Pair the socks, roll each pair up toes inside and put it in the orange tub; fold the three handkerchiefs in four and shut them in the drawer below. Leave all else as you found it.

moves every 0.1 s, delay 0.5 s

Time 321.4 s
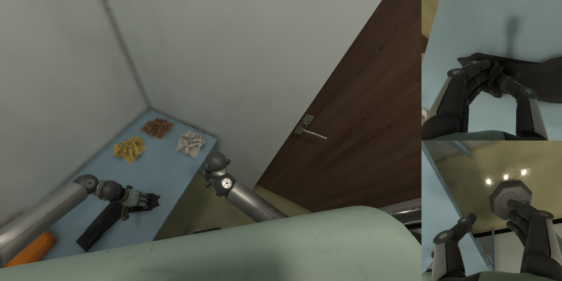C555 R508682315501600499579499438057t500462645i523536647m500536647r477536647e572639257 L415711302518598502403518486009t500516645i523488647m500489646r477488647e375606238 E491554

L507491500t500501500i500498500m500496500r500498500
L506485500t500504500i500496500m500495500r500496500
L507482500t500507500i500494500m500494500r500494500
L505488500t500510500i500490500m500491500r500490500
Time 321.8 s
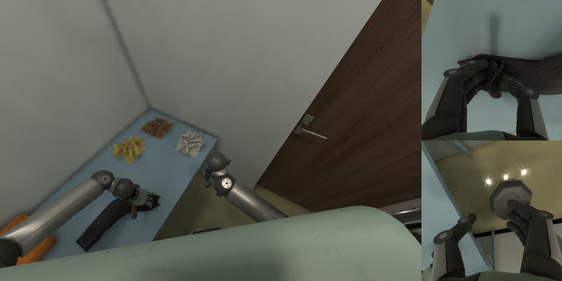C555 R508682314501600499579499438057t500462645i523536647m500536647r477536647e571639257 L418711302502600500401502485017t500519645i523483647m500484646r477484647e380610243 E491554

Lt500512500i500489500m500489500r500489500
Lt500510500i500490500m500491500r500490500
Li500494500
hold
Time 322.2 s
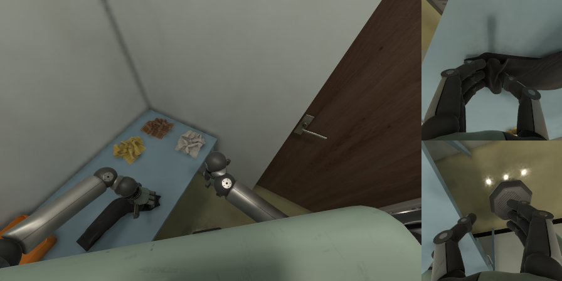C555 R508682314501600499579499438057t500462645i523536647m500536647r477536647e572639257 L421707302500600500401501486024t500521645i523480647m500479646r477480647e380610244 E491554

hold
hold
hold
L500502500500501500500t500502500i500498500m500498500r500498500
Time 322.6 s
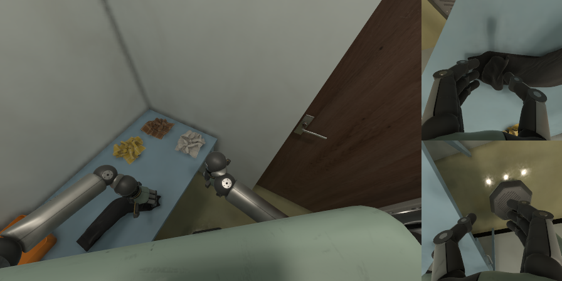C555 R508682314501600499579499438057t500462645i523536647m500536647r477536647e571639257 L422705302501600500401501485047t500533645i523468647m500468646r477468647e380610245 E491554

L499504500
L500505500
L501506499
L501506499
L500506499
L501506499
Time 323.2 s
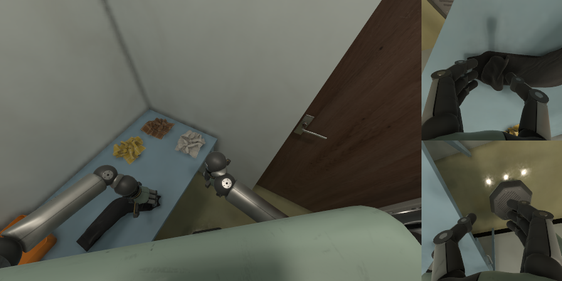C555 R508682314501600499579499438057t500462645i523536647m500536647r477536647e571639257 L421706303501600500401501486052t500536645i523466647m500466646r477466647e380610245 E491554

L501506499
hold
hold
hold
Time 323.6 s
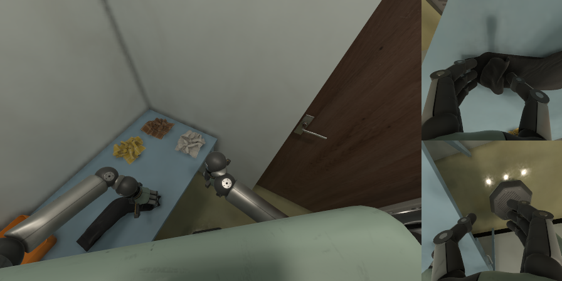C555 R508682314501600499579499438057t500462645i523536647m500536647r477536647e572639257 L421708303501600500401501486054t500537645i523465647m500465646r477465647e381611245 E491554

L501499500
L501500500
hold
L501501499
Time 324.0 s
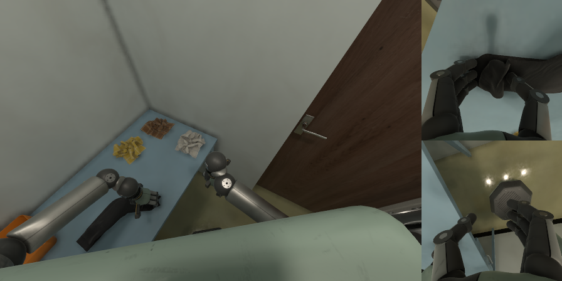C555 R508682314501600499579499438057t500462645i523536647m500536647r477536647e572639257 L421711303501600500401501486054t500537645i523465647m500465646r477465647e382612245 E491554

L501501499
L501501499
L501501499
hold
L501500499
hold
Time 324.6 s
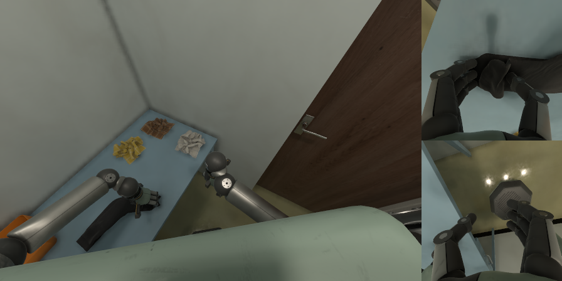C555 R508682314501600499579499438057t500462645i523536647m500536647r477536647e572639257 L421711303501600500401501486054t500537645i523465647m500465646r477465647e382612245 E491554

hold
hold
L501500499499500501500
L501501499499500502500t500501500
L501501500500500502500
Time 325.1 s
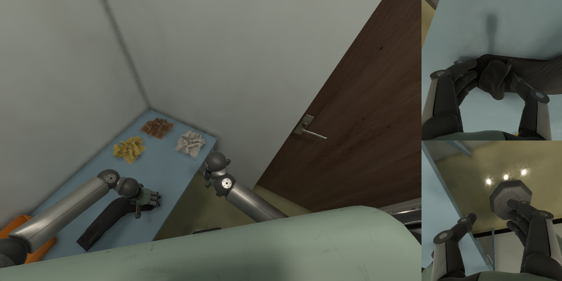C555 R508682314501600499579499438057t500462645i523536647m500536647r477536647e571639257 L421712303501600500401501486054t500537645i523465647m500465646r477465647e382612245 E491554

hold
hold
L501501499
hold
hold
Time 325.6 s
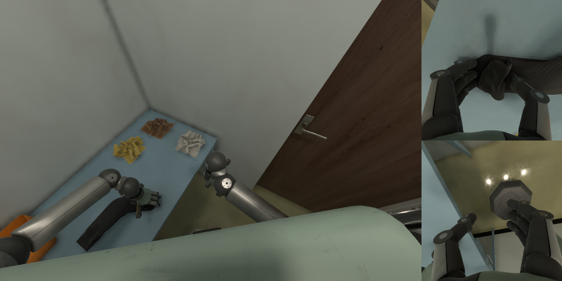C555 R508682314501600499579499438057t500462645i523536647m500536647r477536647e572639257 L421712303499600499401499486054t500537645i523465647m500465646r477465647e383613246 E491554

Li500499500
L500501499m500499501
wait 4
Lt500499500i500501500m500501500
L499501499t500496500i500502500m500502500r500502500
L498501499t500499500i500501500r500501500
L498501499m500501500r500500501
L498501499t500497500i500502500m500502500r500502500
L497501499t500499500r500501500
L497501499t500496500i500505500m500505500r500505500
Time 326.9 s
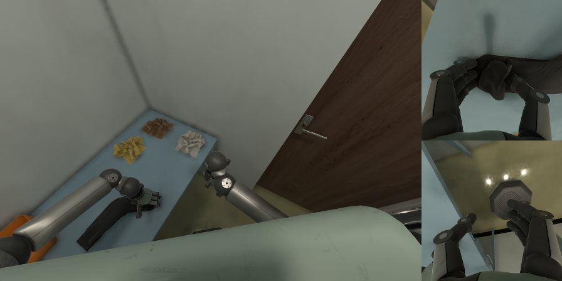C555 R508682315501600499579499438057t500462645i523536647m500536647r477536647e571639257 L421712303498600500401498486054t500537645i523465647m500465647r477465646e383613246 E491554

L497501498t500495500i500505500m500505500r500505500
L497501498i500505500m500505500r500505500
L497501499t500496500i500505500m500505500r500505500
L498501499t500496500i500505500m500505500r500505500
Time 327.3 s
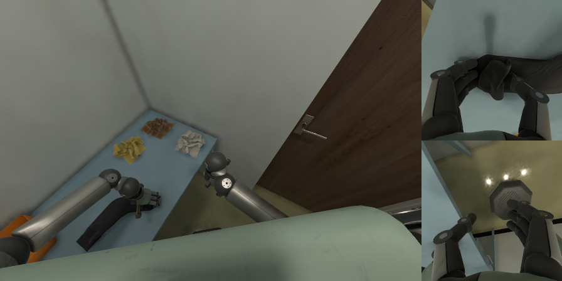C555 R507682315501600499579499438057t500462645i523536647m500536647r477536647e571639257 L421712303499600500401498487052t500536645i523465647m500466647r477465647e382612246 E491554

L498501498t500496500i500505500m500505500r500505500
L498501498t500496500i500505500m500505500r500505500
L498501499t500496500m500504500r500505500
L498502499t500496500i500505500m500505500r500505500
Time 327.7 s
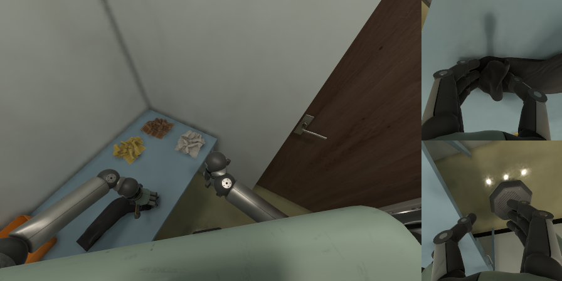C555 R507682315501600499579499438057t500462645i523536647m500536647r477536647e571639257 L419712303498600500401498486043t500531645i523470647m500470647r477469647e382612245 E491554

L498501498t500496501r500505500
L498501498t500496501i500504500m500505500r500505500
L498501499t500496500m500503500
L498501499t500495500i500504500m500504500r500505500
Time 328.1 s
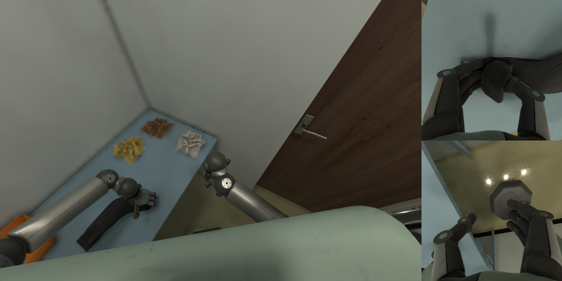C555 R508682315501600499579499438057t500462645i523536647m500536647r477536647e571639257 L418712302498600500401498486035t500528644i523475647m500475647r477473647e381612245 E491554

L498502498t500499500i500501500m500501500r500501500
L498501498t500496499i500503499m500502499r500502499
Lt500492498i500505499m500505499r500504499
L498501499t500490497i500506498m500506498r500505498
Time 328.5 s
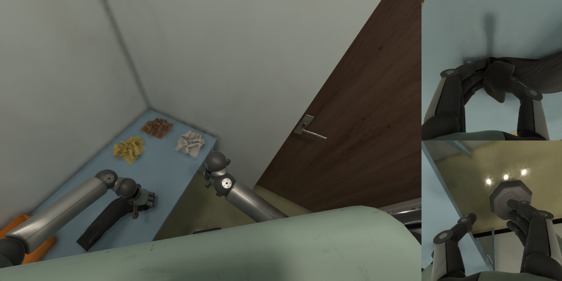C555 R508682315501600499579499438057t500462645i523536647m500536647r477536647e571639257 L417712302498600500401498486025t500523645i523480647m500480647r477480647e381611245 E491554

L498501499
L499501499t500493498i500504499m500504499r500504499
L499500498
L499500498m500503500
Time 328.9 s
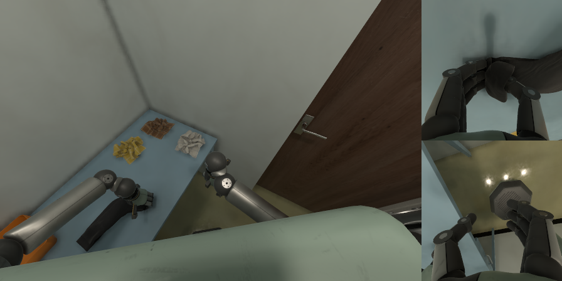C555 R508682315501600499579499438057t500462645i523536647m500536647r477536647e571639257 L416712302498600500401498486019t500519644i523483647m500483646r477483646e380611244 E491554

L499501499t500496499i500502499m500504499r500502500
L499501499i500502500r500502500
L499501499
Li500503500m500505499r500502500
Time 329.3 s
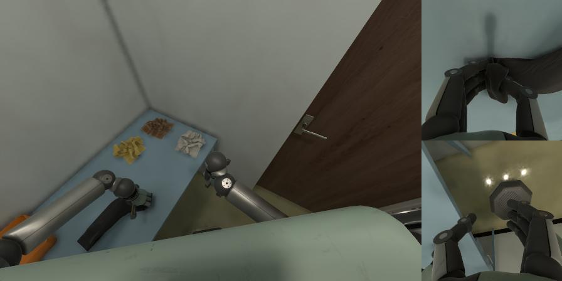C555 R508682314501600499579499438057t500462645i523536647m500536647r477536647e572639257 L415713302498600499401498486007t500512642i523488645m500487645r477487645e380611244 E491554

hold
Lt500496499
Lr500502499
Lm500505499
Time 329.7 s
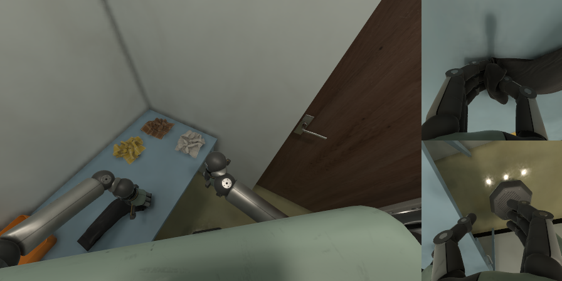C555 R508682315501600499579499438057t500462645i523536647m500536647r477536647e571639257 L414713302498600500401498486006t500510642i523489645m500487645r477489645e380610244 E491554

Li500502499r500503499
Lm500506499r500502500
hold
Lr500502500
Lt500495499i500502500
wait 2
L499498499500500497500t500495498i500503499m500507498r500502499
L498496499501500494500r500503499
L497494498502500490500t500494498i500503499
L497491498502500487500
L496491499502500485500
L496494498502500484500
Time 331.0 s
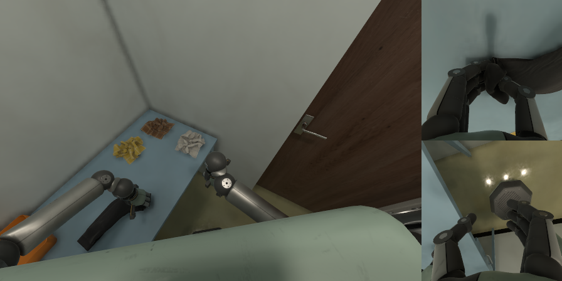C555 R507682315501600499579499438057t500462645i523536647m500536647r477536647e571639257 L414712302499600500401499486005t500510643i523491646m500487646r477491645e380610244 E491554

L496495499503500484500m500508498
L495496499502500484500
L494497499502500484500i500502500r500502500
L494498498502500484500
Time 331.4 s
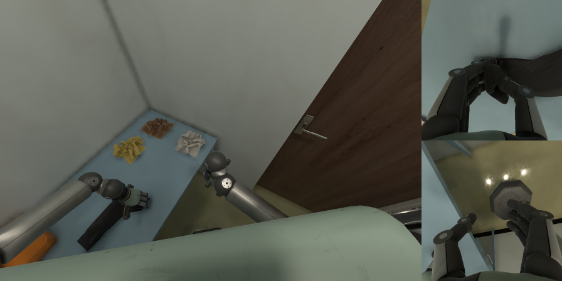C555 R508682314501600499579499438057t500462645i523536647m500536647r477536647e572639257 L414710302516599502402516487005t500510643i523492645m500487647r477492645e376606240 E491554

L494499498503499484500
L493500498503499484500t500494497i500503499r500502499
L491502497502500483500m500509497
L491503498502501484500r500502499
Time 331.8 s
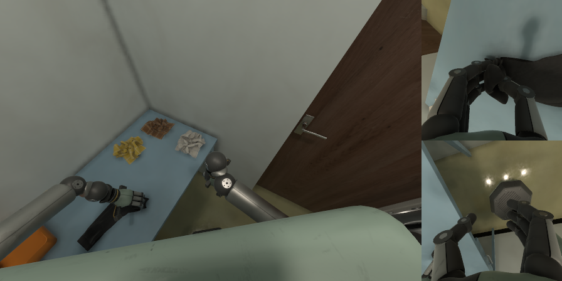C555 R508682315501600499579499438057t500462645i523536647m500536647r477536647e572639257 L412708301536593504408536487004t500509643i523493645m500487647r477492645e373603236 E491554

L491504498502500486500t500494498
L492505497501500487500
L495505497501500490500
L495502499501500494500
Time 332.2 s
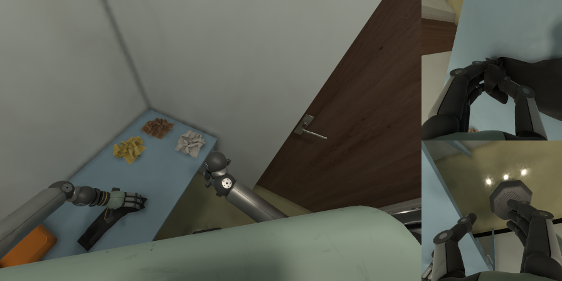C555 R508682315501600499579499438057t500462645i523536647m500536647r477536647e572639257 L408708301560579509421561489004t500509643i523494645m500487647r477493645e373603236 E491554

L496500499
hold
L500499498500500500500
L501499498
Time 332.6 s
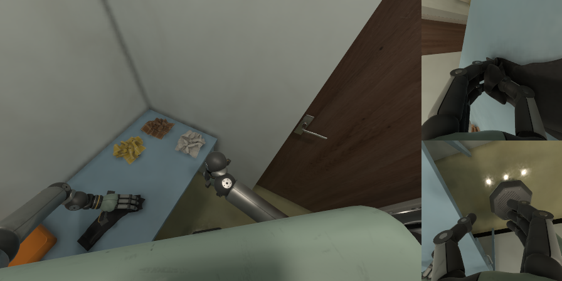C555 R508682315501600499579499438057t500462645i523536647m500536647r477536647e572639257 L405710300576564510436577491004t500509643i523494645m500487647r477493645e379607249 E491554

hold
hold
L504499498499500504500e488497475
L504497498499499509500e479498458
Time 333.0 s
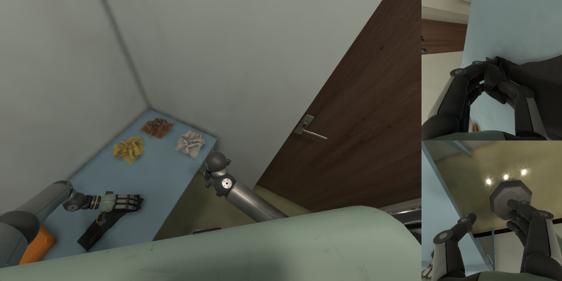C555 R508682314501600499579499438057t500462645i523536647m500536647r477536647e572639257 L403710300578562510439579492004t500509643i523494645m500487647r477493645e384608259 E491554

L501495499499499511500e483495461
L501496499499500512500e486492471
L501497500498500515500t500498499i500499500m500506498r500500501
L501497501498500517500t500504501i500494501m500501499r500495501
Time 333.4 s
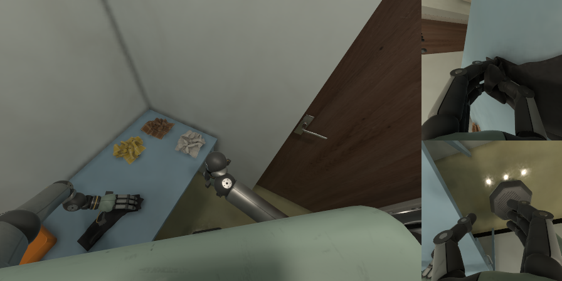C555 R508682314501600499579499438057t500462645i523536647m500536647r477536647e572639257 L403710300578562510439578491004t500509643i523494645m500487647r477493645e384608260 E491554

L500497500498500517500t500506501i500493501m500499499r500494501
L499497499498500516500t500506502i500493501r500494501
L499498499498500516500t500509501i500493500m500495499r500493500
L499498499498500515500t500505501i500497500m500497499r500496500
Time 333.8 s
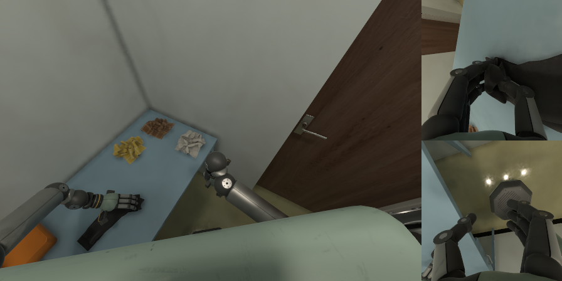C555 R508681315501600499579499438057t500462645i523536647m500536647r477536647e572639257 L404710300566575509426566489004t500509643i523494645m500487647r477493645e376606244 E491554

L499499499499500513500t500506500i500495500m500495500r500494500
L498499499499500512500t500502500i500498500m500498500r500497500
L497499498498500510500t500504500i500495501m500495501r500495501
L497498498499500509500t500502500i500497500m500497500r500497500
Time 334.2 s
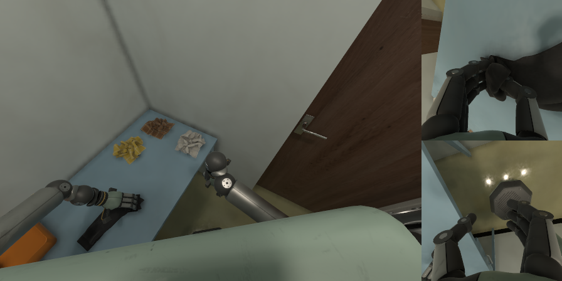C555 R508682315501600499579499438057t500462645i523536647m500536647r477536647e572639257 L402709300545589506412545487010t500514645i523487646m500486647r477487646e372602236 E491554

L499495499499500508500t500505500i500494500m500495500r500495500
L502489499499500508500t500508500i500492500m500493500r500493500
L507483500498500510500i500492500m500493500r500493500
L512481501498500513500t500502500i500499500m500499500r500499500
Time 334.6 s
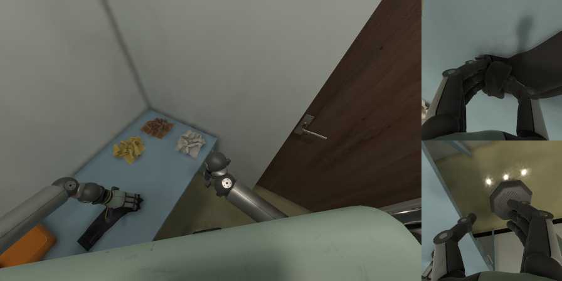C555 R508681315501600499579499438057t500462645i523536647m500536647r477536647e572639257 L401709300527596504405527486020t500520645i523483646m500482646r477482646e371600235 E491554

L518481502498500515500t500501500i500499500m500499500r500499500
L516484502498500513500
L509491501499500507500
hold
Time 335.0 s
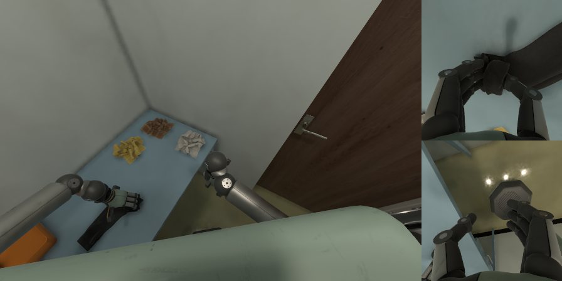C555 R508681315501600499579499438057t500462645i523536647m500536647r477536647e572639257 L400707300516599503402516486029t500524645i523477647m500477646r477477647e371599235 E491554

hold
hold
hold
hold
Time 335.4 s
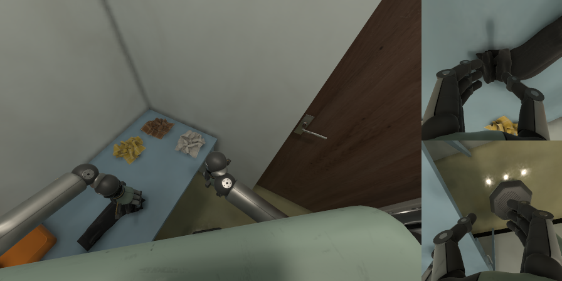C555 R508682314501600499579499438057t500462645i523536647m500536647r477536647e571639257 L406699301495600499401495486035t500527645i523474647m500474646r477474647e373602241 E491554

hold
L504500500499500503500t500503500i500498500m500498500r500498500
L507501501499500507500t500506500i500494500m500494500r500494500e508506515
L509502501499501510500e512507523
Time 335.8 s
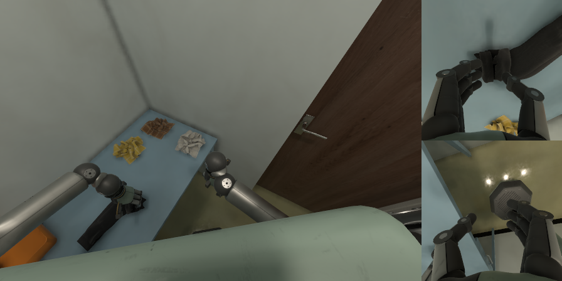C555 R508681314501600499579499438057t500462645i523536647m500536647r477536647e572639257 L406699300494600499401494485036t500527645i523474647m500474647r477474647e374602242 E491554

L510503502498500512500e514508529
L510504502498500513500e516506534
L508505501498501513500e515497541
L506506500498501513500e515487549
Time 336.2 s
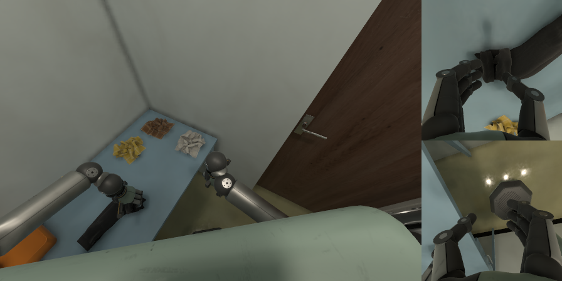C555 R508681315501600499579499438057t500462645i523536647m500536647r477536647e572639257 L406699301493600499401493485036t500528645i523473647m500474647r477474647e374603243 E491554

L503507500498500513500e519484554
L499508499498500512500e522487547
L496509498498500510500e520496530
L495509497499500508500e516502516
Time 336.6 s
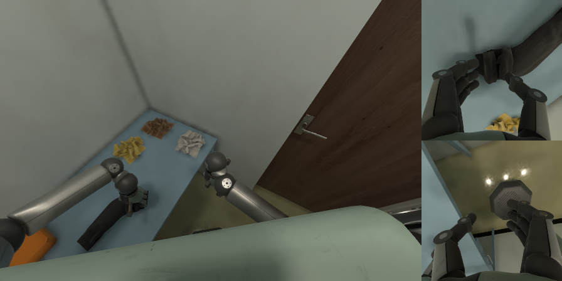C555 R508682314501600499579499438057t500462645i523536647m500536647r477536647e572639257 L410701302474596496404474487047t500533645i523468647m500468647r477468647e380606254 E491554

L496507496499500505500e511502509
L497504497499500503500e507500506
hold
hold
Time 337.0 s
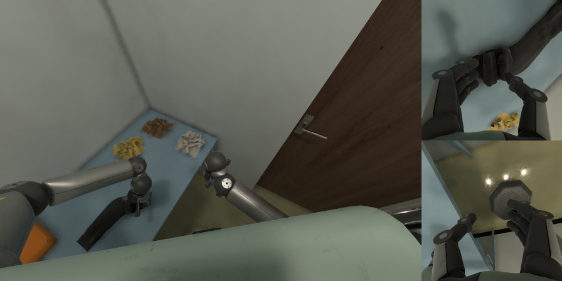C555 R507682314501600499579499438057t500462645i523536647m500536647r477536647e571639257 L409705302456590494411456488047t500533645i523468647m500468647r477468647e387600275 E491554

hold
hold
L501500499
hold
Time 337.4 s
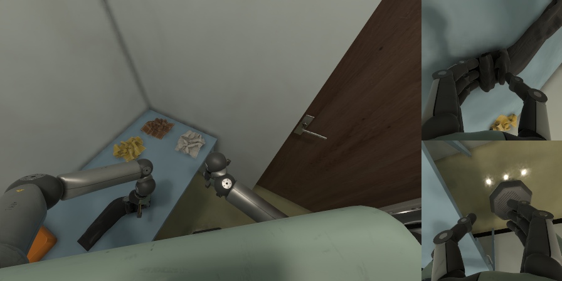C555 R508682314501600499579499438057t500462645i523536647m500536647r477536647e572639257 L407708301450586493414450488047t500533645i523468647m500468647r477468647e392601280 E491554

L501500499
L501500499
hold
L501500500
L501501500
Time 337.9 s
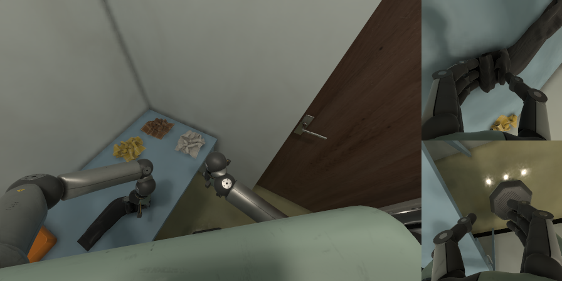C555 R508682314501600499579499438057t500462645i523536647m500536647r477536647e571639257 L407708301450586493414450488047t500533645i523468647m500468647r477468647e392601280 E491554

hold
L503500499
L506500499
L509500500
L511500501
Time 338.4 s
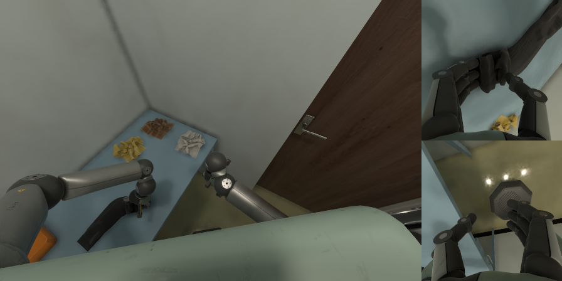C555 R508682314501600499579499438057t500462645i523536647m500536647r477536647e571639257 L407708301450586493414450488047t500533645i523468647m500468647r477468647e393601280 E491554

L513501501r500499500
L515501501
L515500501
L515500501
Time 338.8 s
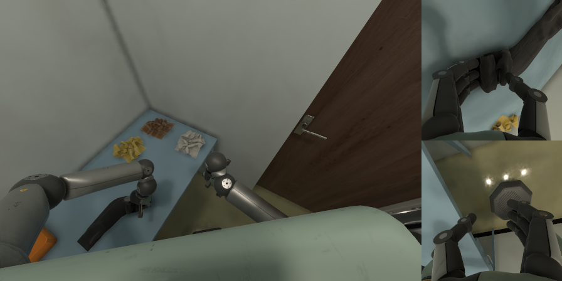C555 R508682314501600499579499438057t500462645i523536647m500536647r477536647e572639257 L408709302450587493414450488047t500533645i523468647m500468647r477468647e394602281 E491554

L515500501r500497501
L515500501i500498501m500498501
L515500501r500496501
L515500501i500497501
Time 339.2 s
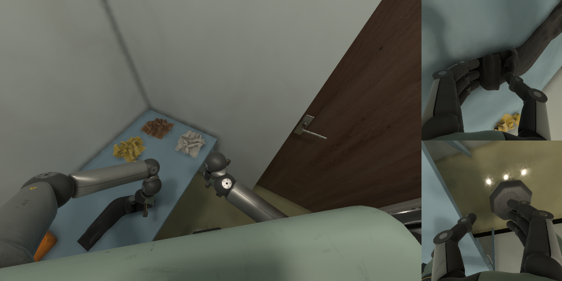C555 R508682314501600499579499438057t500462645i523535647m500536647r477536647e571639257 L413709302450587493414450488047t500533645i523469646m500469646r477470646e397604283 E491554

L515500501i500497500m500497500r500495501
L514500501i500496500
L512500501
L510500500r500495501
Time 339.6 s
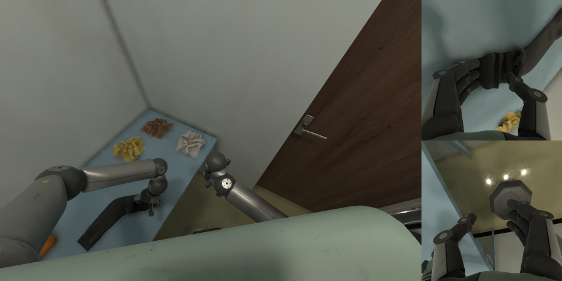C555 R508682314501600499579499438057t500462645i523535647m500536647r477536647e571639257 L419709303450587493414450488046t500533645i523469646m500469646r477470646e403603288 E491554

L507500499
L505501500i500497500r500494500
hold
hold
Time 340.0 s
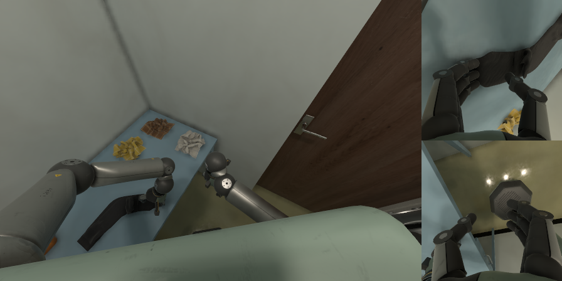C555 R507682314501600499579499438057t500462645i523536647m500536647r477536647e571639257 L426709304450586493414450488047t500533645i523469647m500469647r477469647e408602292 E491554

Lm500498501
hold
L499498499500500499500t500496500i500502501m500502501r500501501
L497494498501500496500t500498499i500500501m500501500r500499500e485490499
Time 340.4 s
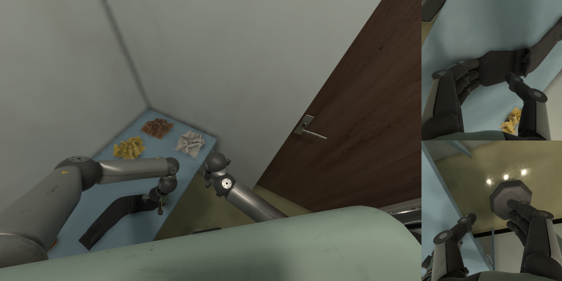C555 R507682314501600499579499438057t500462645i523536647m500536647r477536647e571639257 L429709305450586493414450488047t500533645i523468646m500468646r477469647e411602294 E491554

L493491498502500493500t500495499i500502500m500503499r500503500e476483499
L489489497502499492500t500498500i500502500m500503500e470477498
L485489496501499491500t500496500i500506500m500505500r500505500e466476493
L481490496501500492500t500496500m500505500e464479487
L477492496501500493500t500497500i500505500r500505500
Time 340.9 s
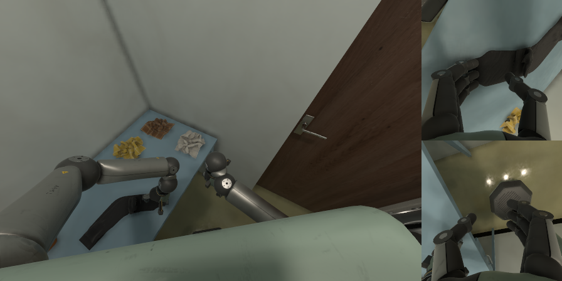C555 R507682314501600499579499438057t500462645i523536647m500536647r477536647e571639257 L429709305451587493414450488047t500533645i523467646m500468647r477467646e411601294 E491554

L475494496501500493500t500499500i500501500m500501500r500501500
L474494497501500493500t500495499i500503499m500503499r500502500e465487472
L474495496501500493500t500499500i500502500m500501500r500502500
L476497495501500492500t500497500i500505500m500504500r500504500
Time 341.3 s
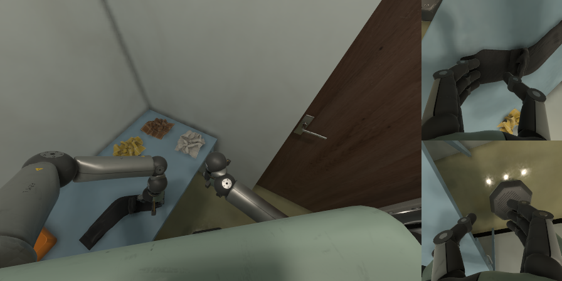C555 R507682314501600499579499438057t500462645i523536647m500536647r477536647e571639256 L426705304460591495410460487041t500529645i523469647m500471647r477470646e398592292 E491554

L477499496501500490500t500496500i500505500m500504500r500504500
L479501496502500488500i500505500m500504500r500504500
L481503496502500486500m500504500r500504500
L483505497502500485500i500501500m500501500r500501500
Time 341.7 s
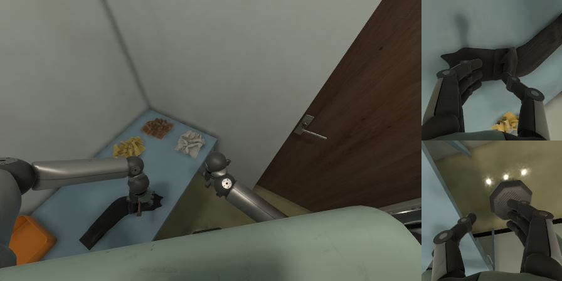C555 R508682314501600499579499438057t500462645i523536647m500536647r477536647e571639257 L414702302472596496405471486034t500526645i523474647m500475646r477474646e383586282 E491554

L487507498503500485500t500495499i500503499m500502499r500502499
L492509498503500486500t500499500i500501500m500501500r500502500
L496512499502500491500t500498500i500502500m500501500r500501500
L499514500501500495500t500501501i500499501m500499501r500499501
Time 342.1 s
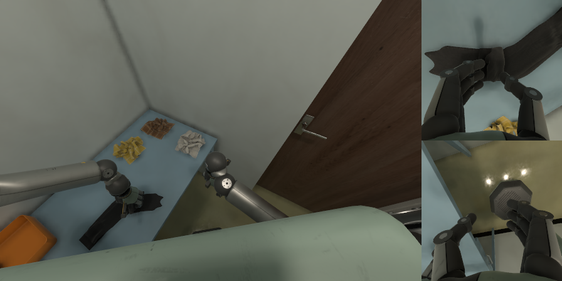C555 R508682314501600499579499438057t500462645i523536647m500536647r477536647e572639257 L404702301486599498402486486026t500522644i523480647m500479646r477478646e371580268 E491554

L501512499500500497500i500501500r500499500
L501507499500500498500i500499500m500500501r500501500
L501503499m500501500r500501500
hold
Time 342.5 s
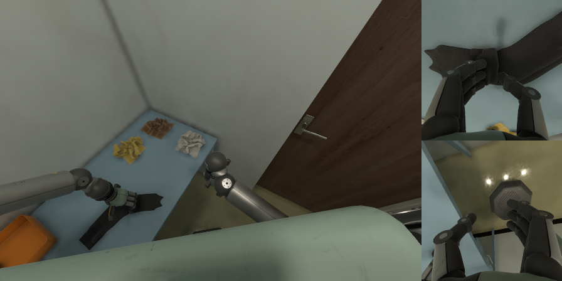C555 R508682315501600499579499438057t500462645i523536647m500536647r477536647e572639257 L399706300509600501401509486020t500519644i523482646m500481646r477480646e366578257 E491554

hold
hold
hold
hold
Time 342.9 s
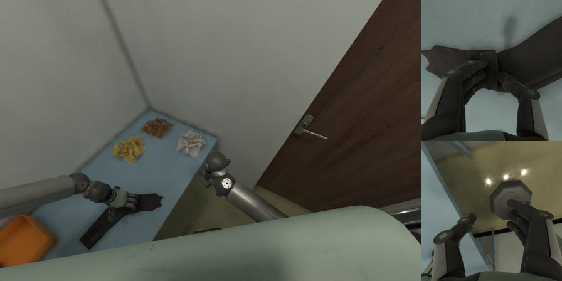C555 R508682314501600499579499438057t500462645i523536647m500536647r477536647e572639257 L398711300514599502402515486022t500520645i523482647m500481647r477480646e366580257 E491554

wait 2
L501500499
hold
L501501499
hold
L502500499500500501500t500504501i500496501m500497500r500497501
L505500499500500503500t500505501i500495501m500496500r500496501
L507500500500500504500t500505500
L507501500500500504500t500508500i500492500m500493500r500493500
L506501500499500503500t500505500i500495500m500496500r500496500
